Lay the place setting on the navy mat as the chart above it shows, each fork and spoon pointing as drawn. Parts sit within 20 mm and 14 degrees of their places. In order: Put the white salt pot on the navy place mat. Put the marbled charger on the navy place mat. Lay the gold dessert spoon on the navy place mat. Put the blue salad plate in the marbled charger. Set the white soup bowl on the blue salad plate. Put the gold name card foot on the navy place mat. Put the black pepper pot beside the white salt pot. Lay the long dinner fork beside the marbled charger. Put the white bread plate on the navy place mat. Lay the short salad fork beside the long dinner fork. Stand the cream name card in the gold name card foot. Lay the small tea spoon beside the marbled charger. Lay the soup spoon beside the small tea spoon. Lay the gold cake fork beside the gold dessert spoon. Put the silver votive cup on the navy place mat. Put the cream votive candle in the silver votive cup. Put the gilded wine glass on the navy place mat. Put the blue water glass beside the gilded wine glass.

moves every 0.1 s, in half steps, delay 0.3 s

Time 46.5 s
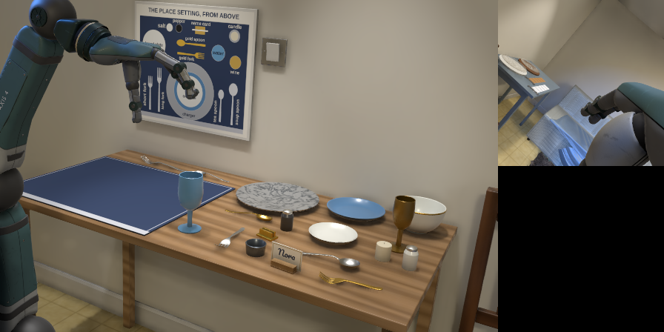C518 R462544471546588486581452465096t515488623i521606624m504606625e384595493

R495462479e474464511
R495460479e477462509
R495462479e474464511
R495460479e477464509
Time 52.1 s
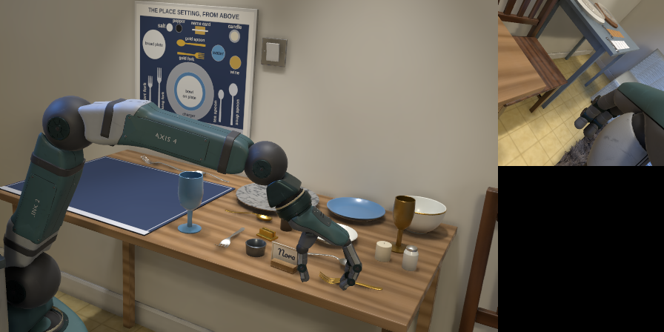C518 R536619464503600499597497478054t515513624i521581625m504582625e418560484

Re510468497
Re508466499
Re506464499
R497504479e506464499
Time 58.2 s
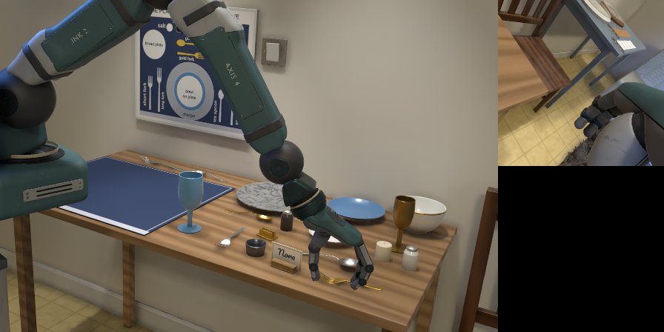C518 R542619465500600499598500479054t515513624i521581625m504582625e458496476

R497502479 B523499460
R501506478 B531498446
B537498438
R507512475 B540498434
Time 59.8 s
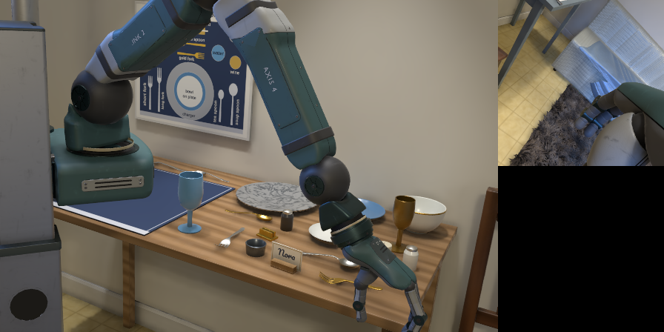C518 R555616429501600499582498443054t515513624i521581625m504582625e483496468

B545500500
B532500500
B516500500
B502500505
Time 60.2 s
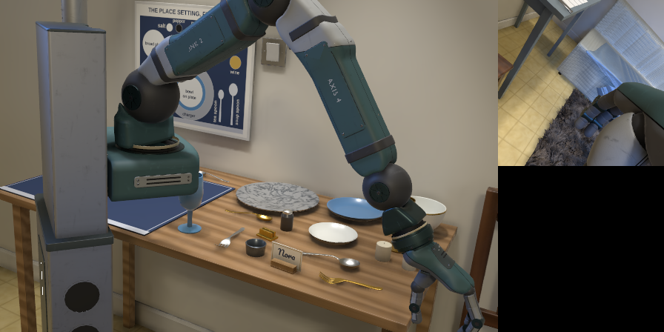C518 R584622434498600501582502443054t515513624i521581625m504582625e509499477

B498500514
B499500527
R503512480 B500500540
R503510480 B500500552
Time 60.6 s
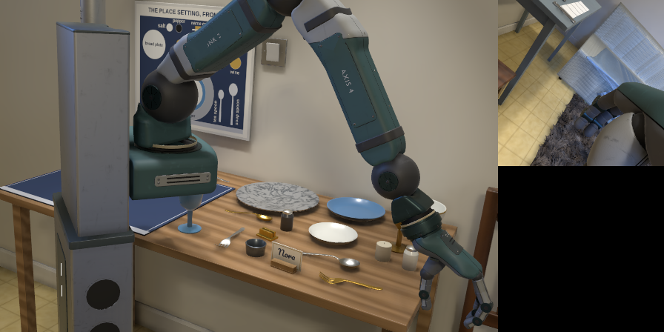C518 R583618440500600499583500444054t515513624i521581625m504582625e512496481

B500500561
B500500567
B500499571
B500499573
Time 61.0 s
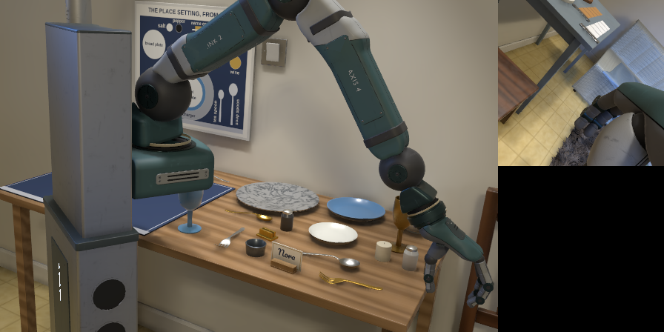C518 R593619460499600500589500455054t515513624i521581625m504582625e516498488

B500499574
B500499572
R499504480502498500500 B500499567
R499504480 B500499558
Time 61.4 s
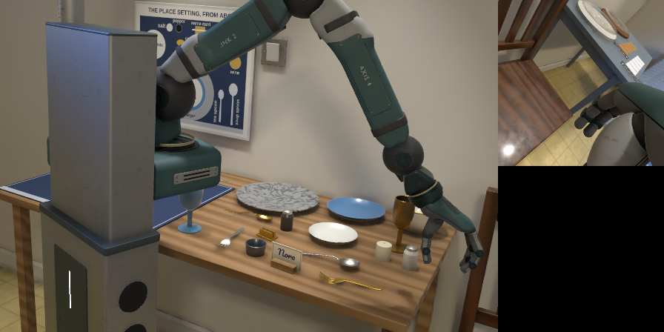C518 R601619493500600500597500476054t515513624i521581625m504582625e518496504

B500499549
B501499537
R501502478 B501499525
R501502478 B500499511
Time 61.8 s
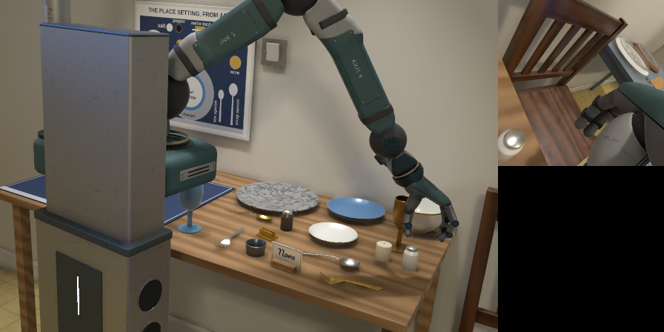C518 R601619524500600499600500495054t515513624i521581625m504582625e517496519

hold
hold
R499502480
hold
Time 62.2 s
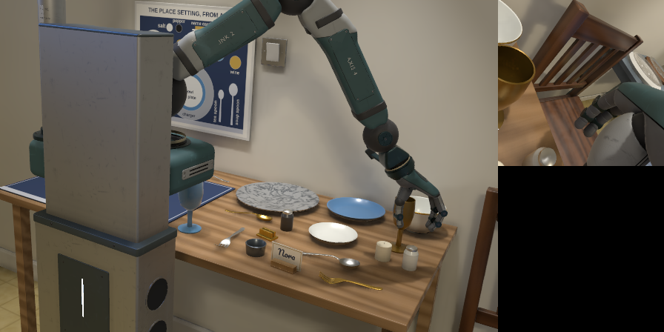C518 R600619534500600499600500502054t515513624i521581625m504582625e516496525

hold
hold
hold
R500516484 B500500500
R502534488
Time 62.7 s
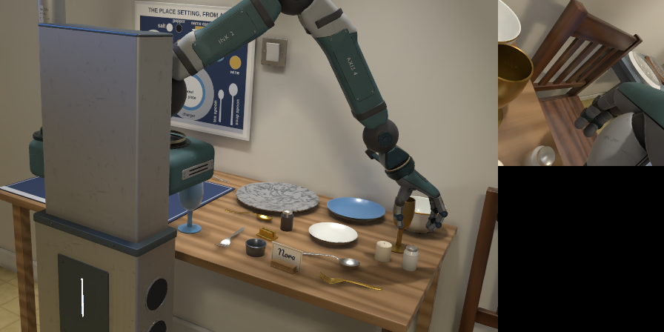C518 R600619533500600499600500501054t515513624i521581625m504582625e516496525

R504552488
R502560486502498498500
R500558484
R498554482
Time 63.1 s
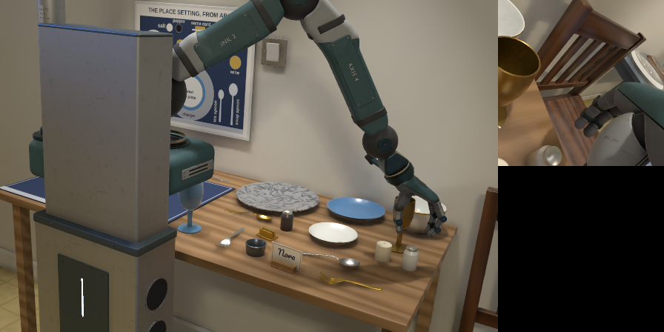C518 R601626534499600500600501502054t515513624i521581625m504582625e520500526

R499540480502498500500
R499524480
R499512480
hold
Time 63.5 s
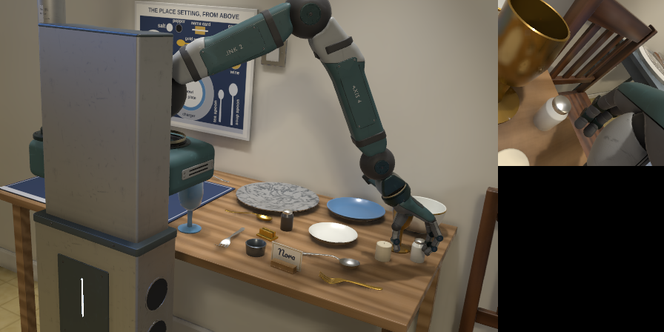C518 R601636535500600500600500502054t515513624i521581625m504582625e524507526

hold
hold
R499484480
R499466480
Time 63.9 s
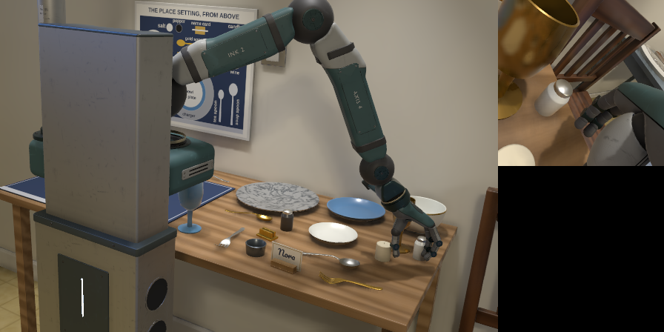C518 R601638535500600499600500502054t515513624i521581625m504582625e526509526

R499460480
R498464482
R498478482
hold
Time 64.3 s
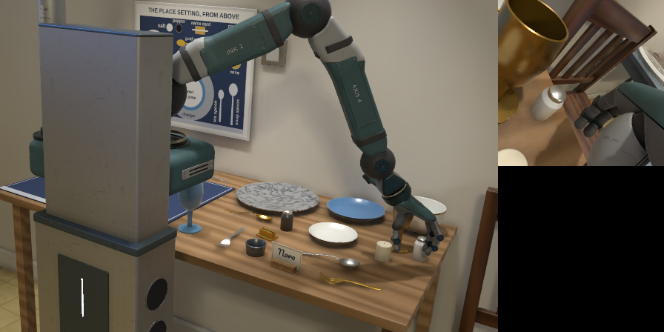C518 R601633535500600499600500502054t515513624i521581625m504582625e524506526

R499500480
hold
R501498480
R502478484
R507456493502496500500
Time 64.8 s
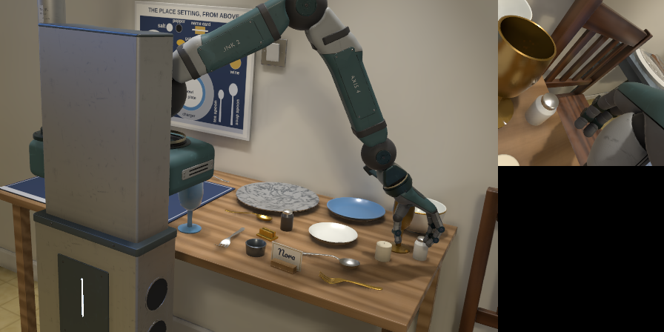C518 R601629535500600499600500502054t515513624i521581625m504582625e522503526

R528448520502492500500
R549450543502488500500
R551466543502488500500
R535484527502490500500
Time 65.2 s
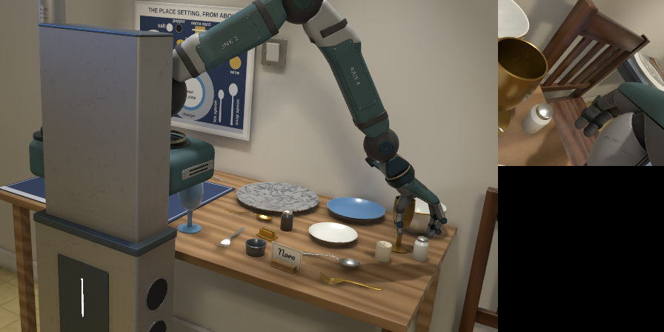C518 R604621538500600500600500504054t515513624i521581625m504582625e519499528

R517494506
hold
R500502484
hold
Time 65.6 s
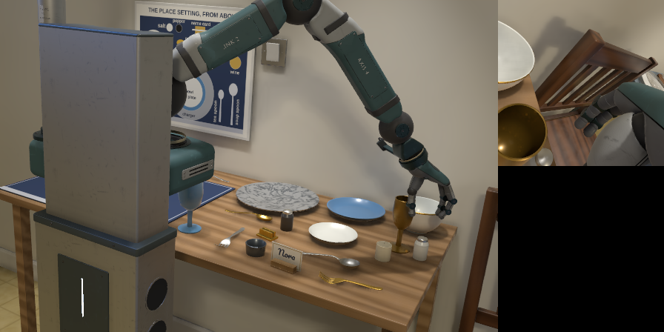C518 R612616548499600499599501511054t515513624i521581625m504582625e520501532

R498504482
R500520482
R500540482
R502556482
R500564484
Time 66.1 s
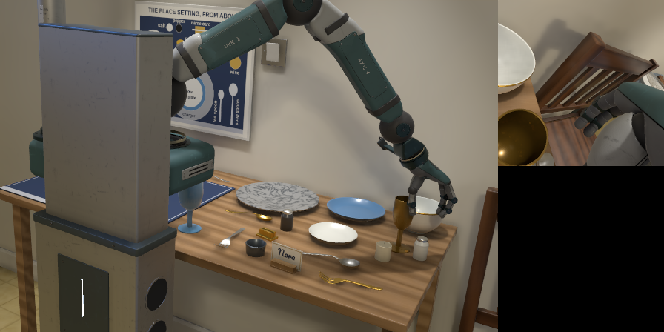C518 R612617549500600499599500511054t515513624i521581625m504582625e520501532

R498566484
R500560482
R500544482
R498528482
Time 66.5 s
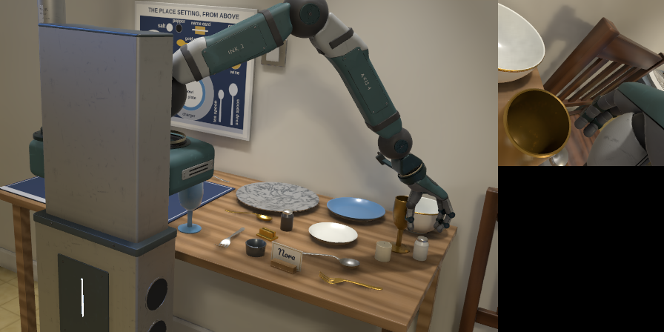C518 R612628549499600499599501511054t515513624i521581625m504582625e524508532

R500512482
hold
hold
hold
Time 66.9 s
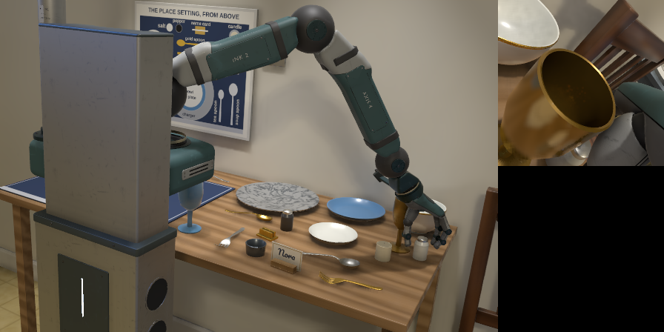C518 R612638549499600499599501511054t515513624i521581625m504582625e528515533

Rt500506500i500495500m500495500
hold
Ri500495500m500495500
Rt500504500i500495500m500495500
Rt500503500m500496500
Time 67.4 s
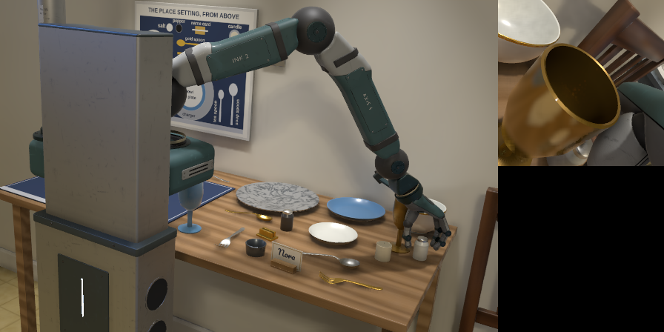C518 R612638549500600499599500511046t515517624i521578625m504578625e528515533

Rt500503500i500496500m500496500
Rt500503500i500496500m500496500
Rt500504500i500496500m500496500
Rt500504500i500496500m500496500
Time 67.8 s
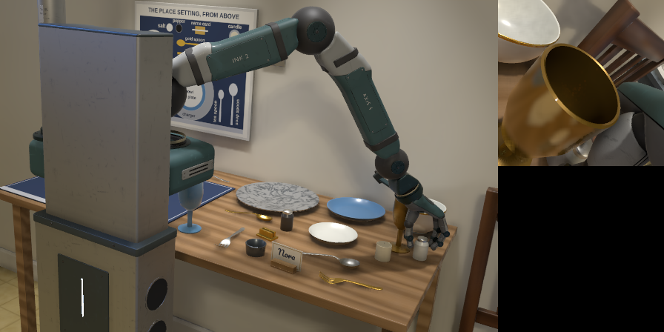C518 R612638549500600499599500511038t515520624i521573625m504573625e528515533

Rt500504500i500496500m500496500
Rt500499500i500496500m500496500
Rt499500500i500501500m500501500
Rt500507498i500498499m500500499
Rt501514497i500494498m500498499
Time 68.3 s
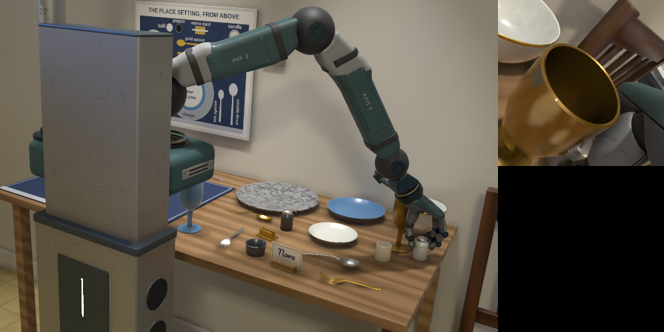C518 R612638549500600499599500511029t515524624i521568625m504568625e528515533

Rt502516496i500490497m500495498
hold
R500496484t501513497m500495499
R500488484i499491498
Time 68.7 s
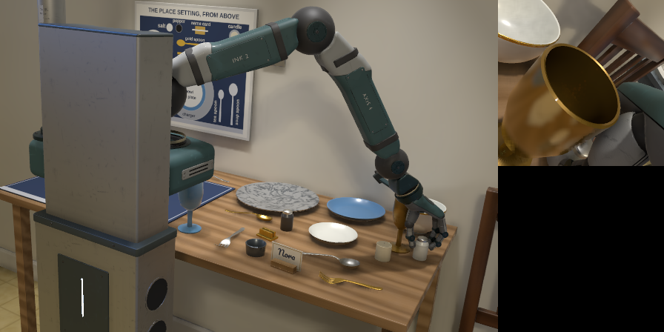C518 R612638549500600499599501511027t515526624i521568625m504568625e528515533

R500476482
R498468482
R500462482
R500464482
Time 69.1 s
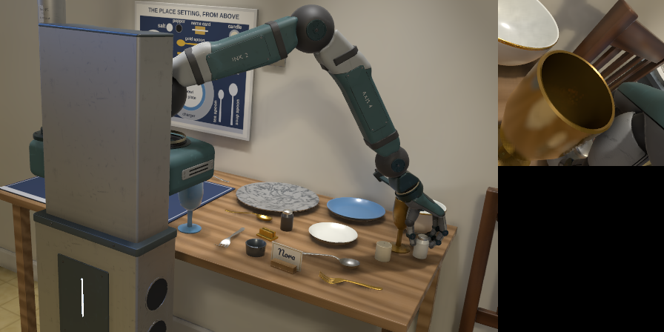C518 R612636549500600499599501511026t515526624i521567625m504567625e528514533

R500472482
hold
hold
hold
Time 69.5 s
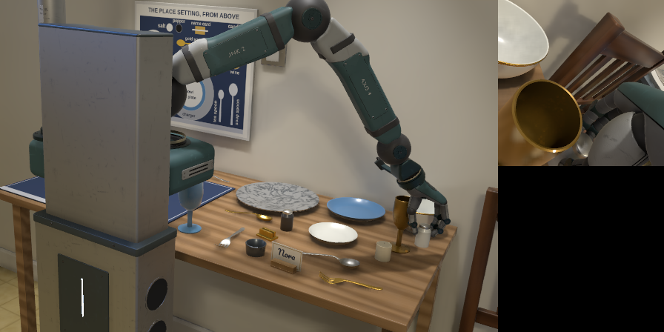C518 R612628549500600499599500511026t515526624i521567625m504567625e525509532

R498476482
R498448482
R496416485
R494392487502498500500
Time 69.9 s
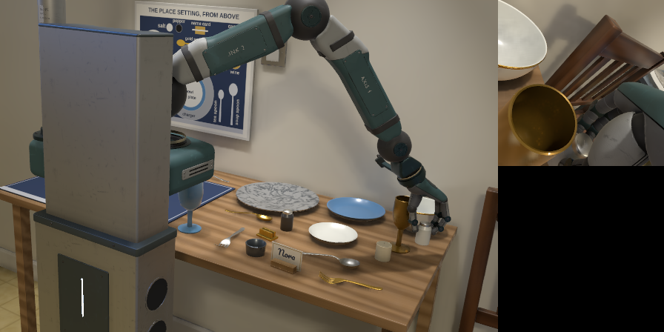C518 R612627549499600499599501511026t515526624i521567625m504567625e524508532

R487378492502496500500
R480376495
R474376501502494502500
R469378506502494500500
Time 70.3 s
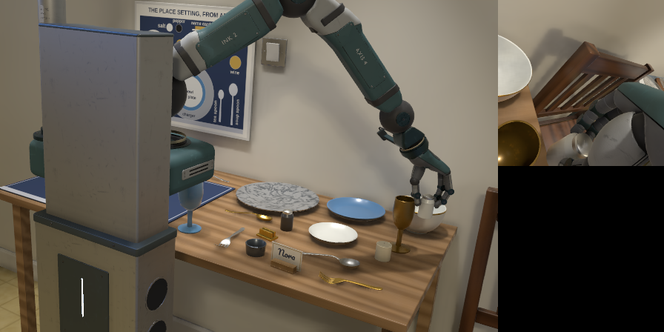C518 R611607550500600499599500511026t515526624i521567625m504567625e517497532

R460384511502492500500
R451388518502490502500
R445394523502488502500
R440398530502488500500
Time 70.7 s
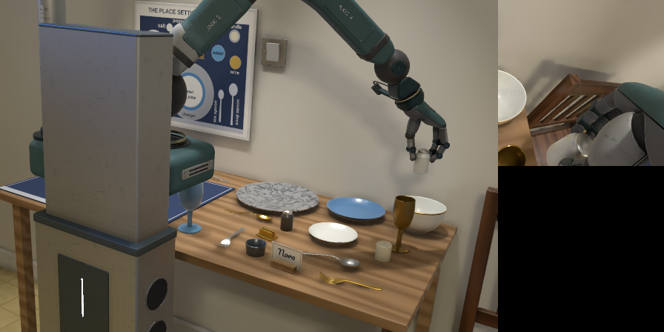C518 R603577555500600499599500515026t515526624i521567625m504567625e498479531

R431408535502486500500
R424414540502484502500
R419424546502482502500
R417432550502480502500
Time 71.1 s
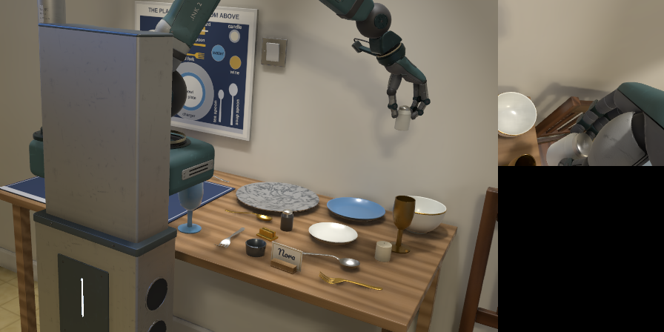C518 R592558564501600500598500522026t515526624i521567625m504567625e484472531

R412440553502478502500
R408448556502476502500
R407456560502474502500
R405462564502472502500
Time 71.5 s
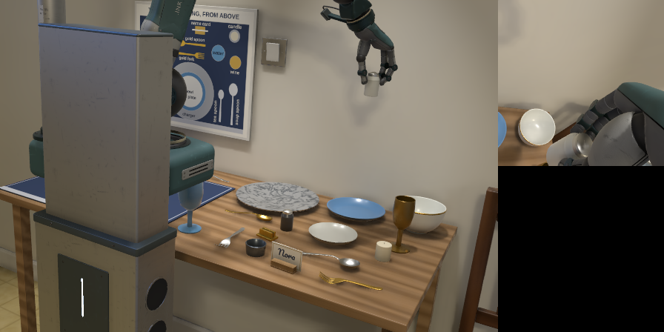C518 R573541577500600499594500535026t515526624i521567625m504567625e467467529

R402468568502472502500
R400474570502470502500
R400478572502468502500
R398482573502468502500
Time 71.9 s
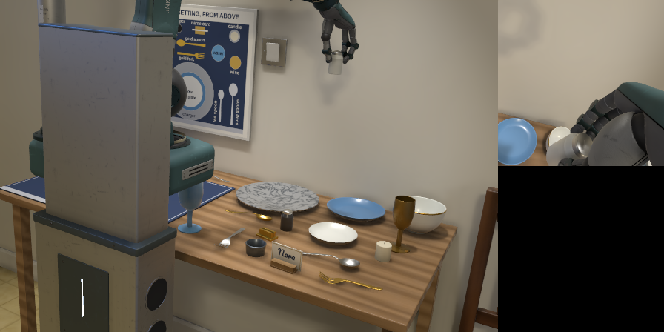C518 R550531594500600499584500554026t515526624i521567625m504567625e451465524

R395488575502468502500
R393492577502466502500
R393496579502466502500
R391498580502466502500
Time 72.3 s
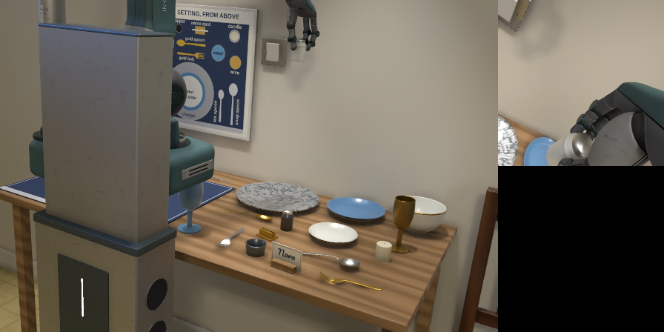C518 R531527608500600499571501570026t515526624i521567625m504567625e447465520

R388502582502466502500
R386504582502466500500
R384508582502468500500
R384512582500470502500
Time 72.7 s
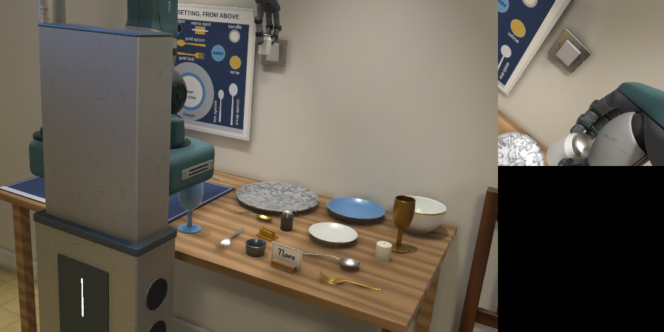C518 R506526626500600499549501587026t515526624i521567625m504567625e448465519

R382518581500470502500m501495498
R380522581502472500500
R380526581502474500500
R381532579502476500500
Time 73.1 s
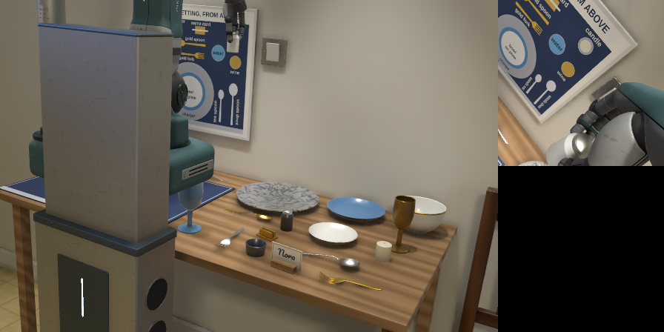C518 R485529643500600498528501596026t515526624i521567625m504567625e452465526

R379538579502476500500
R381544575502478500500
R381552573502480500500
R384560571502482500500
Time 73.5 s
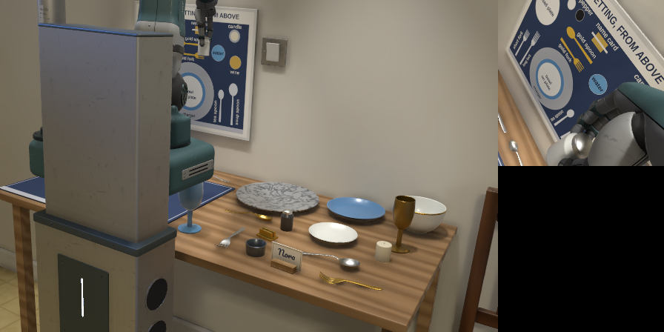C518 R466534657500600499511501599026t515526624i521567625m505567625e453466536

R388568568502484500500
R393574563502484498500
R398584557502486498500
R404592554502488500500
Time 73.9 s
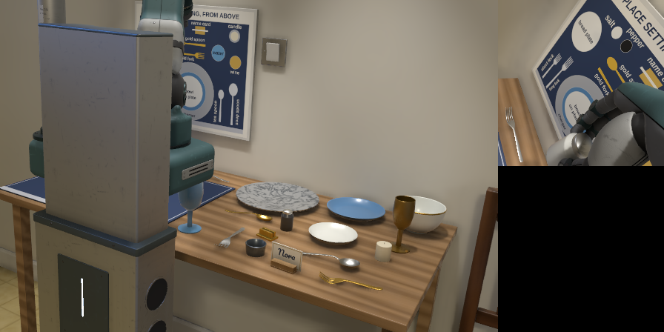C518 R445545673500600499496501600026t515526624i521567625m505567625e451470552

R411600549502490500500
R418608542502492500500
R425614535502494500500
R433620532502494498500
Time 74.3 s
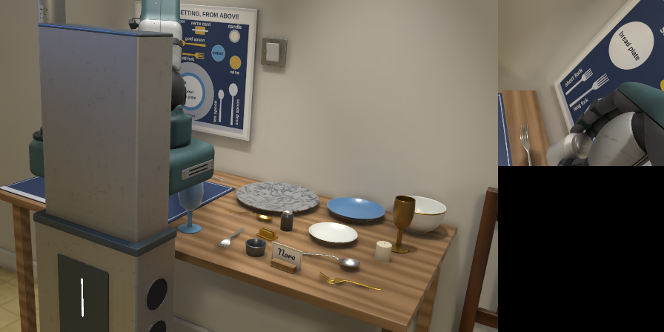C518 R428562686500600499485501599026t515526624i521567625m505567625e445479570

R442624525502496498500
R449628520502496498500
R458630513
R465632507t502514497m500495498
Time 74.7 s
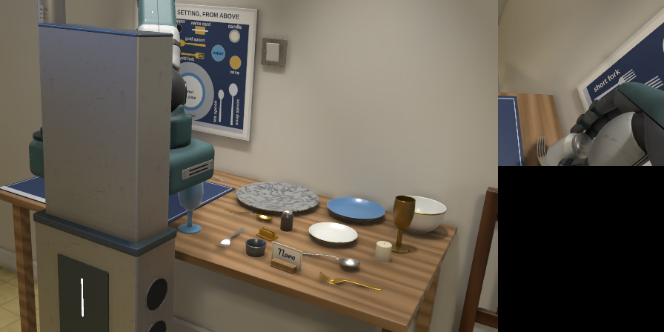C518 R416587695500600499479501598026t515526624i521567625m505567625e439492585

R469630504502500500500
R476622501
R482600498
R485570494
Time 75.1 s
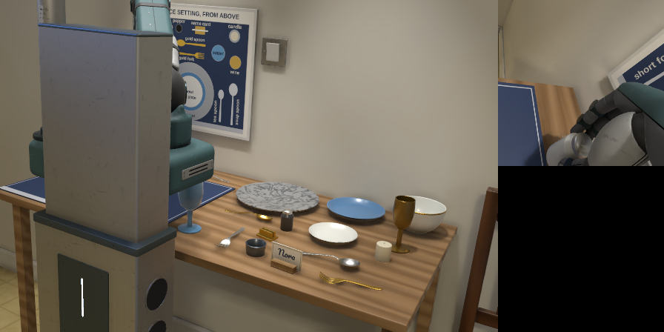C518 R411614699500600499477501597026t516526624i521567625m505567625e435508596

R487534492
R487510492
hold
hold
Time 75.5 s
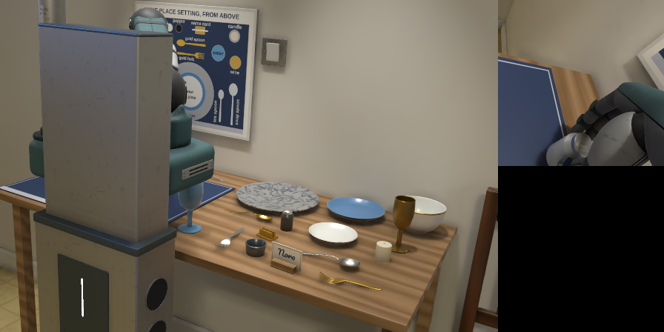C518 R409632699500600500477500597026t516526624i521567625m504567625e433522602

R487500494
hold
R482504498
R478510501500500498500
R476516501
R480518497
